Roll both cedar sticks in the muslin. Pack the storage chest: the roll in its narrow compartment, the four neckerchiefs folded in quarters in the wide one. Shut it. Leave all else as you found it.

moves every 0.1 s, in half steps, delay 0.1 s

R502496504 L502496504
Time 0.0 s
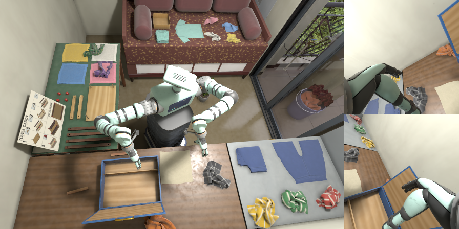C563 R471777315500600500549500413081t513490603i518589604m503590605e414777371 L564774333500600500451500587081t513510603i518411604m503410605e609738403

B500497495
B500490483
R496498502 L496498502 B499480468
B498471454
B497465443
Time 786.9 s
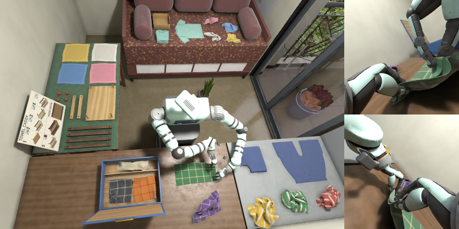C563 R614876332507597475522474406000t512533605i520542605m502540606e537823340 L618888312438578490543544579000t512468605i517458605m503460606e678858403

R486480507504500496500 L480456495501508490500
R488482507502500494500 L480456497501508490500
R486482507502500494500 L480456497499510488500
R484482507504500496500 L478458497501510488500
R478484505504502496500 L474464497501510488500
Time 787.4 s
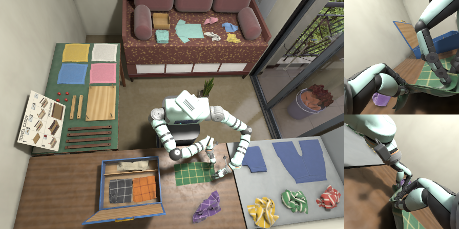C563 R610871333512597479521477405000t512533605i520542605m502540606e533821337 L613878311446584495554539575000t512468605i517458605m503459606e681847396

R474486503504502494500 L470470496501512488500
R468486500506500492500 L464476496501512486500
R462488500506500494500 L462480496499512484500
R460490500504500494500 L462480498499512484500
R460490500504500492500 L460482498501512486500
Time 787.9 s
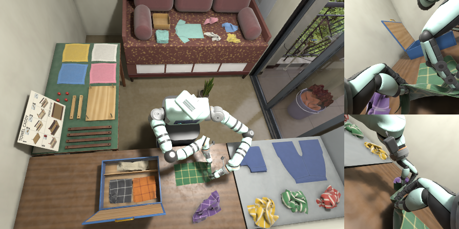C563 R602868333517597483519480404000t512533605i520543605m502540606e524820333 L605872310458591500567531568000t512468605i517458605m503459606e680840386

R460490500506502494500 L460482498501514486500
R462490500506502494500 L460482498501514484500
R462490500504500494500 L460482498501512484500
R460492500504500494500 L460482498501512484500
R460492500504500492500 L460482498501512484500
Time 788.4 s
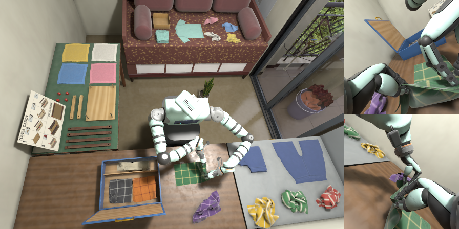C563 R592866333524596488517484403000t512533605i520543605m502540606e512820329 L595868309472596505578520559000t512468605i517458605m503459606e675835375

R462492500506500492500 L462484498501512484500
R462496498506500494500 L462488498501514486500
R464500498504502494500 L460494498501514486500
R464506500504502494500 L460502498501512484500
R464508500504500494500 L462508498499512484500
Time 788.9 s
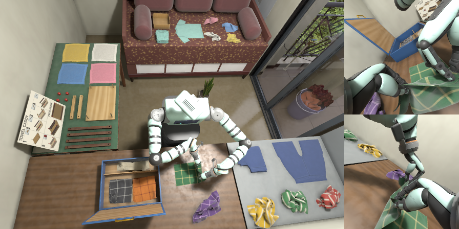C563 R582866332530595492515487402000t512533605i520543605m502540606e499821328 L585866308487599509587507549000t512468605i518458605m503459606e667832363

R464510500506500494500e450512503 L462508498499512484500
R464512500506500494500e450512505 L460508498501512484500
R464512500504500492500e450514507 L460508498501514486500
R466512500504500492500 L462510498501514486500
R466512500506500494500 L462510498499512484500
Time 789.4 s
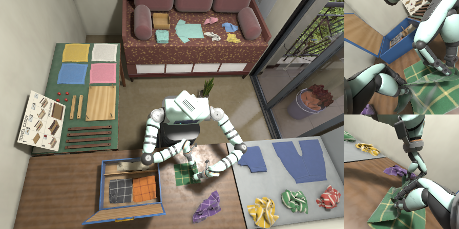C563 R573870331536593497515491402000t512533605i520544606m502540606e486825329 L575870307503599510592494538000t512467605i518458605m503459606e656830354

R466512500506500494500 L462510498499512484500
R468516500504500494500 L464512500501512486500
R468520500504500494500 L466516500501512486500
R472524500506500492500 L468522498501512486500
R474528501504500494500 L470526498499512486500
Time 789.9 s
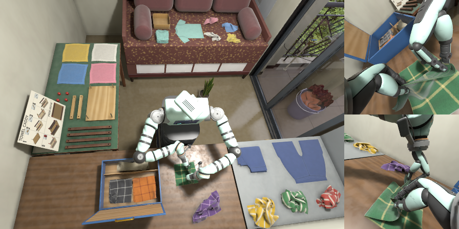C563 R564875331542591501514495401000t512533605i520544606m502540606e472829333 L566875306518598509594480526000t512467605i518458605m503459606e643829346

R474530501504500494500 L470528498499510486500
R476532501504500494500 L472530498501510486500
R476532501504500494500 L472530498501510488500
R474530501504500494500e465508522 L474528501499510488500
R478526501504500496500 L478522501499510490500
